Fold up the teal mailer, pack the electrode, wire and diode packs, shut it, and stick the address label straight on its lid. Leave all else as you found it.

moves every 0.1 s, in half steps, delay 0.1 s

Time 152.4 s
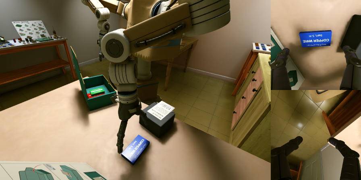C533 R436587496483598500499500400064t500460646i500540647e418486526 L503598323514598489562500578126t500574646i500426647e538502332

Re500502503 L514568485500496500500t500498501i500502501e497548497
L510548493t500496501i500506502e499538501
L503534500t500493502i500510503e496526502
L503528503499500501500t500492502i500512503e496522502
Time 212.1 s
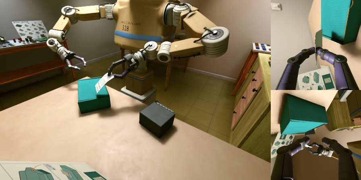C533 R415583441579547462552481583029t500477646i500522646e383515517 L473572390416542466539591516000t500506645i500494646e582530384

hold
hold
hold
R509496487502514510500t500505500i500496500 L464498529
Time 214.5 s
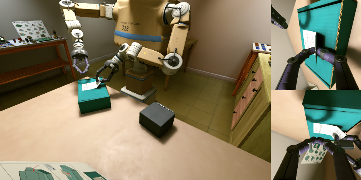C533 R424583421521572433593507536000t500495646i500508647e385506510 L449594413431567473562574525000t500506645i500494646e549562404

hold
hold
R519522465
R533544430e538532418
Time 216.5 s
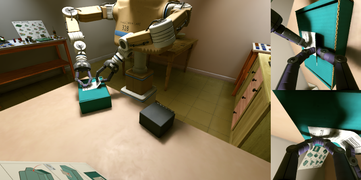C533 R430597405521571433593508536000t500497644i500506645e394516494 L449594413434570474566571525000t500507645i500494646e530524390

L500492500514498461500t500504500i500496500
L509494503512498464500t500510500i500490500
L517494508510500474500t500515500i500487500e478470512
L527494512508500483500t500514500i500490500e493480502
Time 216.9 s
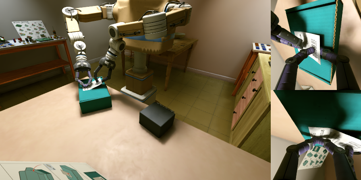C533 R430597405521571433593507536000t500497644i500507645e394516494 L449594413452585480579552531005t500511645i500490646e522517393

L536492514504500490500t500521500i500486500
L543486504t500520499i500490500
R499506504 L548476481499502501500t500517499
R503498506 L544472459496500510500
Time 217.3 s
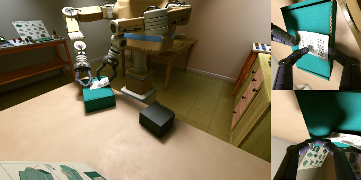C533 R431597405521571433593507536000t500497644i500507645e394516494 L457592414459589483583545533045t500535645i500474646e522514393

R506486505 L538472442492500520500t500502500
R517480508 L532474437490500526500t500498501
R536486514t500526483i500462473 L532474437490500529500t500496501
R540504518t500528481i500459469 L530474435490500529500t500494501e616518469
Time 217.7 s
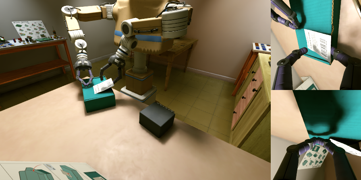C533 R432595406521572433593507536000t500497644i500507645e394514494 L464587403448583479577556530050t500539645i500472646e539514384

R523520511 L529474437490500529500t500494501
R507520504 L524478448491500524500t500494501
R501512501 L513486471493500513500t500495501
R500502506
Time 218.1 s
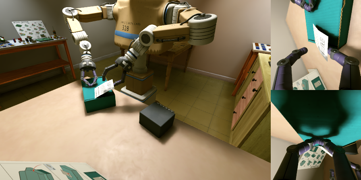C533 R437597407520571433593507536000t500497644i500507645e395517493 L469582390433570474565572526043t500532646i500472646e563518379

R504486507 Lt500498500
R516478509
R537484516
R540504518
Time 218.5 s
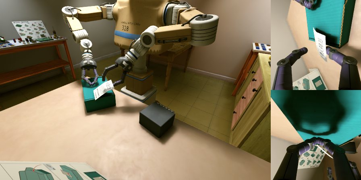C533 R439595409520572433593507536000t500497644i500507645e394515493 L469582389432568473564573525040t500529646i500472646e564519380

R524520512e511514488
R506522505
R499510501
R499502504 L500498503t500501500
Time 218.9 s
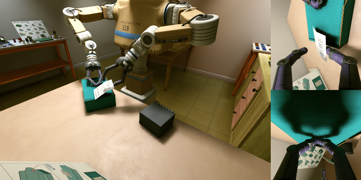C533 R444597410521571433593507536000t500497644i500507645e396517492 L470581389432568473564573525040t500529646i500472646e564519380

R503484506
R516476509
R534484516
R540504518
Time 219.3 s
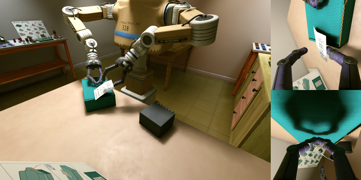C533 R445595411520572433593507536000t500497644i500507645e396515491 L469582389432568473564573525041t500529646i500472646e564519380

R523520511
R506524503
R499514501 Lt500500499
R497496509t500525483i500462473
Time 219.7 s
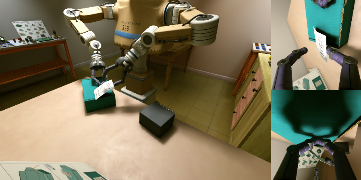C533 R451597412521571433593507536000t500497644i500507645e397518490 L470581389432568473564573525041t500529646i500472646e565519380

R493470513t500508493i500480488e493472504
R484446523t500485500i500508499e481452518
R468438549t500476502i500521502
R454442569t500479502
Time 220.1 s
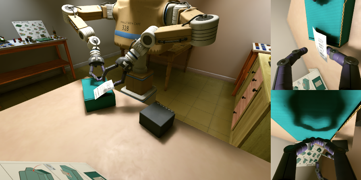C533 R449592415520572433593507536000t500493644i500506644e395513492 L470582389432568473564573525041t500529645i500472646e564519380

R449442575
R458454562t500496500i500506500 Lt500500501
R480476530
R495492509t500501500i500500499
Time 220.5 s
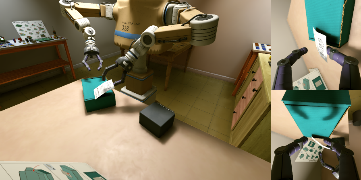C533 R439580430520572433593507536038t500472646i500527647e386505508 L469581389432568473564573525041t500530646i500472646e565519380

Ri500499500
hold
Rt500501500
hold
R499498504
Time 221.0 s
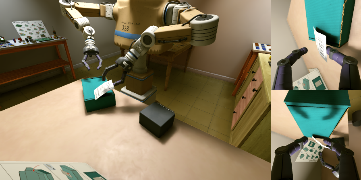C533 R438580430521572434593507536036t500473646i500526646e386504509 L469582389432568473564573525041t500529646i500472646e564519380

hold
hold
hold
R506504511497494500500t500489500i500511500 L489486517493496496500
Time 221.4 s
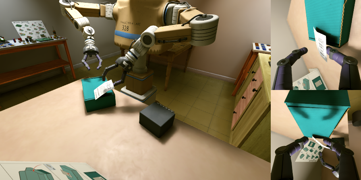C533 R438580430521572434593507536035t500474646i500526646e385504510 L469581389432568473564573525041t500529646i500472646e564519380

R510510518494488500500t500477500i500523500 L477476533484494493500
R511512524492486500500t500467500i500533500 L463480545484494493500
R511512524492484500500t500469500i500533500 L459494549486494495500t500500499
R512512522493484502500 L459500552489496495500
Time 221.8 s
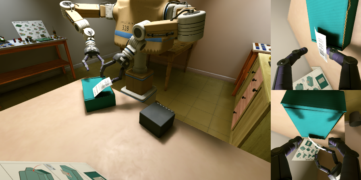C533 R440582433525570433590509542077t500452647i500546647e384508513 L465579394435568466565573521041t500529646i500472646e549515381

R515510522493486502500t500490499e495518520 L461502554490496496500e381486553
R516510521492486500500e495518520 L461502554490496496500e383470563
R515512519493486499500 L462502552490496496500e396474570
R515512522493484499500 L466502545493496496500e425500556
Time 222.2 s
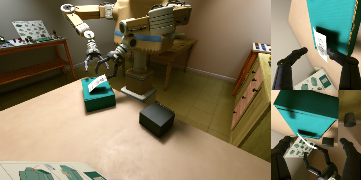C533 R443585437532566432585512551119t500432646i500568647e382512518 L456580405438567459567572517041t500529645i500472646e524511391

R513510521493486502500 L482500525e468512528
R510504510496492502500 Lt500501501e495508509
R507500501
L504498501
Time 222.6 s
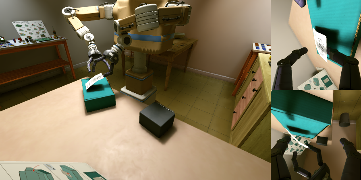C533 R445587441538563432580515558120t500431646i500568647e382516522 L451580411440567456568572516041t500530646i500472646e514511399

hold
Lt500499500
hold
hold
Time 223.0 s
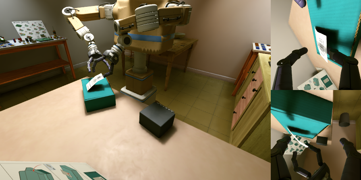C533 R445587441538563432580515558120t500431646i500568647e382516522 L451580411440567456568572516041t500530646i500472646e514512399

hold
hold
hold
L503500497504502501500
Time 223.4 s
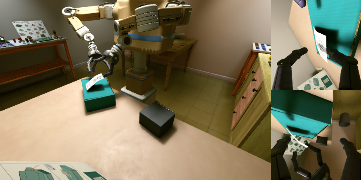C533 R445588441538563432580514558120t500431646i500568647e382516522 L451580410440567456568572516041t500530646i500472646e514512399

L503504494510506504500i500505500
L504514496510504501500
L507524498507502496500
L511530505504500490500i500504500
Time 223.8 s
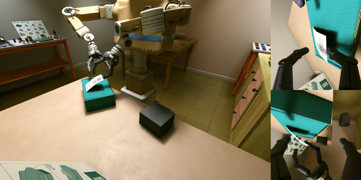C533 R445587440538563433580515558120t500431646i500568647e382516522 L451583410439569461568571518037t500530646i500476646e519514395

L516530507504500490500i500504500
L514526505504500490500t500496499i500504499
L513520504504500490500t500492498i500507497
L511516505504500490500t500490497i500510496
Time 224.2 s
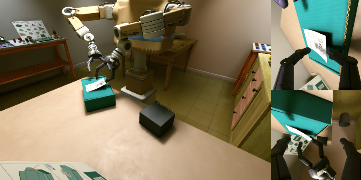C533 R445587441538563432580514558120t500431646i500568647e382516522 L453590410444574463573565520031t500528646i500480646e520517395

L510514504505500491500
L507506504t500494499i500507498
Lt500496500i500505500
Lt500496500i500504500
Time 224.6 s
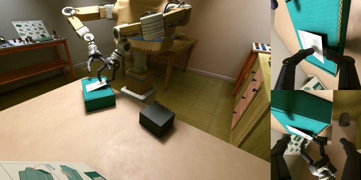C533 R445587441538563432580514558120t500431646i500568647e382516522 L455593411448578465576561522011t500518643i500490642e520518395

L503498500t500496500i500504500
Lt500504503i500489504
Lt500506503
Lt500507503
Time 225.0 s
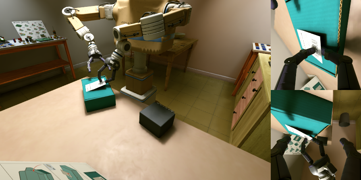C533 R445587441538563432580514558120t500431646i500568647e382516522 L455593411448578465576561522012t500517645i500488645e520518395

hold
hold
L506496500
hold
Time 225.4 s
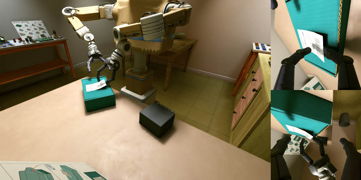C533 R445587441538563432580514558120t500431646i500568647e382516522 L455593411448578465576561522024t500522647i500481647e520518395

Lt500499500
hold
Lt500498499
hold
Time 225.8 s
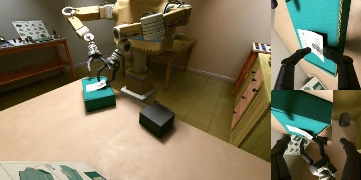C533 R445587441538563432580514558120t500431646i500568647e382516522 L455593411448578465576561522023t500521647i500481647e520518395

R505500494
R519516463 L503498500500498500500t500499499
R532534428 L504498498499496499500
R536538421
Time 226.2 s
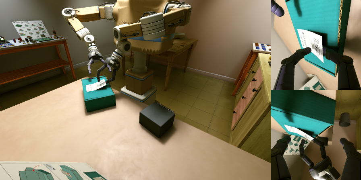C533 R447590435538563433580514559120t500431646i500568647e383517518 L455593411448578465576561523022t500519646i500481647e520518395

R532534434499500501500
R521528460 L503496503
R512522481
R507520490 Lt500500501
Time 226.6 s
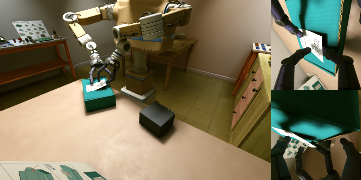C533 R452598423538563433579515559120t500431646i500568647e389524504 L455593410449578464576560523021t500519645i500481647e519518396

R505518491
R504512496
R501506501t500502501
R499492501t500504502e500486494 Lt500501500
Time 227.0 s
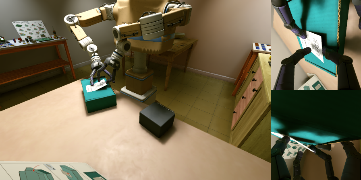C533 R453600421538563432579516559123t500429645i500568647e391527502 L455593410449578464576560523021t500519646i500481647e519518396

R494480497
R483482492
R471496490t500500499
R477508492t500499499
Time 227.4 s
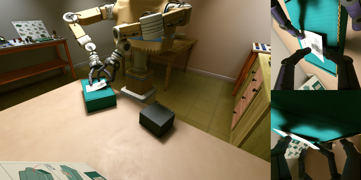C533 R450598420538563432580515559119t500432647i500568647e390524502 L455593410449578464576560523022t500520646i500481647e519518396

R493512496 Lt500500499
R499514499
R499514501 L503496500501500499500
R497514503 L503500500505500486500e492480503
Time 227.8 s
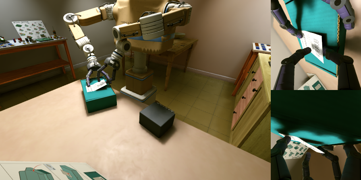C533 R448600419538562432579516559120t500431645i500568647e390525502 L455593410449578464576560523022t500519646i500481647e519518396

R497512503504500498500t500501501 L503500500512500473500e481460515
L501500501516500466500e476454516
L503500503516500463500e471456522
L509498503514500464500e468462528
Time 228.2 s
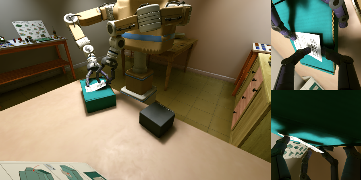C533 R447601418537562431579518559123t500428645i500568647e390526503 L455594410466589471586542527022t500520646i500481647e516512398

Rt500505502 L514500505514500467500e473470529
Rt500506502 L522498509509500478500e486482515
Rt500507502 L527496512504500490500e500490503
Rt500508502 L532498513503500497500e508498491
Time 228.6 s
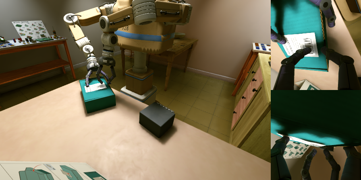C533 R447601418537562431579518559124t500428645i500568647e391526502 L459594412484596479593522530022t500520646i500481647e511505403

Rt500509503 L534500513e511500488
R503508503t500510503 L530496512501498499500e507486496
Rt500509503 L530500515e501482501
Rt500510503 L520498508
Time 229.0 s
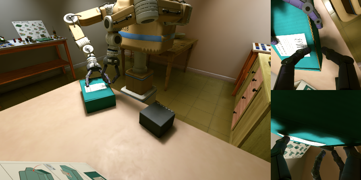C533 R447601418537562431579518558123t500429645i500568647e391526503 L464594414485597480593521531022t500520646i500481647e513503401

hold
Rt500510502
hold
R506508505t500510502 L507492496t500506500i500493500
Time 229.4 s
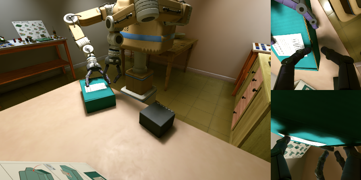C533 R447601418537562431579518558121t500430646i500568647e390526503 L467594415486597480593520531022t500520646i500481647e513502401

R504494501507494496500t500510502 L522470471t500509500i500491500
R507480498507488496500t500510502 L536450444
R530480495t500508502 L539450427
R549490497t500498500 L531460423
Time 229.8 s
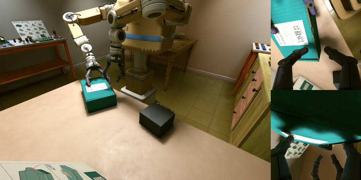C533 R448599418541563434577516562112t500439647i500568647e390524502 L471588407486597480593520531039t500528646i500473647e519498396

R540510499t500493499 L527466421
R517522499t500492498 L524468424e549478477
R503516500 L522470424
R502506504 L520470429
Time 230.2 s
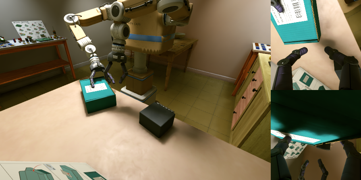C533 R454600417541563434576516563121t500430646i500568647e393526499 L477581390486597480593520531040t500529646i500472647e531493389

R502488507 L515480454
R509474511t500503501e496478499
R525478518e500486494
R539496523e507502490 L502498504
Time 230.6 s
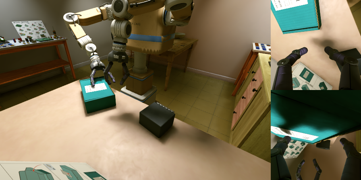C533 R455598418541563434576515563120t500431646i500568647e392524499 L479578382486597480593520531040t500529646i500472647e537491387

R532516516
R514524502
R503518497
R500506503
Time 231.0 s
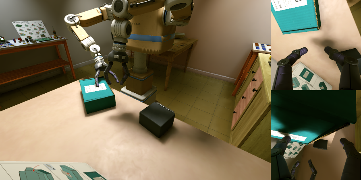C533 R460601420541563434576515563122t500429645i500568647e394527497 L479578382486597480593520531040t500529646i500472647e537491387

R503488508
R509472511t500504501
R526476516
R539496523t500501500
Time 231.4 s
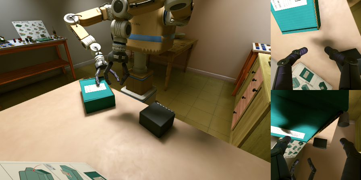C533 R462598421541563434576515563120t500432646i500568647e394526497 L479578382486597480593520531040t500529646i500472647e537491387

R532516516t500499500
R513526504t500499500
R503520500
R500506503
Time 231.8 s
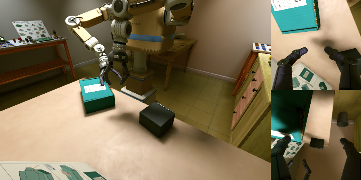C533 R467601423541563434576515563122t500429645i500568647e395529496 L479578382486597480593520531040t500529646i500472647e537491387

R502486507t500503501
R502464513t500504501
R487442529e474452519
R468436549t500501500e460444542
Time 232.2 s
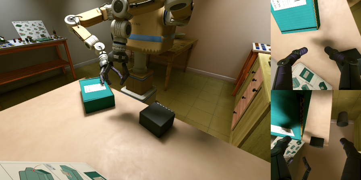C533 R467598424541563434576515563120t500431646i500568647e395528497 L479578382486597480593520531040t500529646i500472647e537491387

R451446555t500499500e455450562
R442458553t500499500e459460574
R439464550e463464580
R439466547e470466582
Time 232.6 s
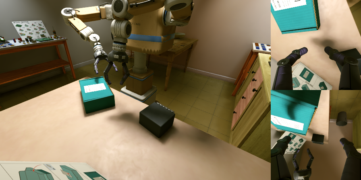C533 R456586436541563434577515563120t500431646i500568647e386517509 L479578382486597480593520531040t500529646i500472647e537491387

R441468546e477470583
R445470544e482474584
R467480529e492480550
Re498490514
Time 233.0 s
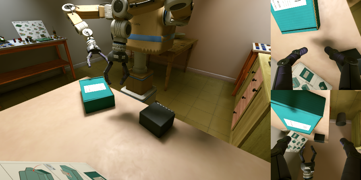C533 R443580445541563434577515562120t500431646i500568647e381511527 L479578382486597480593520531040t500529646i500472647e537491387

hold
hold
hold
hold
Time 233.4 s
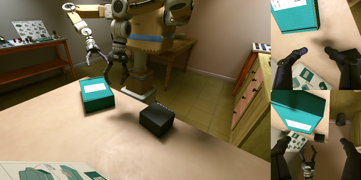C533 R443580446542563435576515563120t500431646i500568647e380510529 L479578382486597480593520531040t500529646i500472647e537491387

hold
R503498500
hold
hold
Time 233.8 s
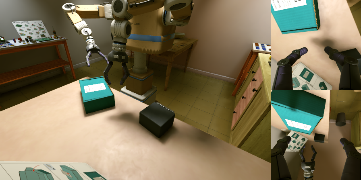C533 R443580446542563435576515563120t500431646i500568647e380510529 L479578382486597480593520531040t500529646i500472647e537491387

hold
hold
hold
hold
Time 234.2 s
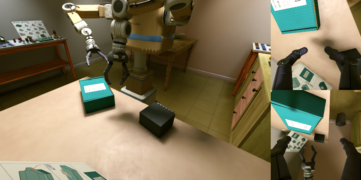C533 R443580446542563435576515563120t500431646i500568647e380510529 L479578382486597480593520531040t500529646i500472647e537491387

done
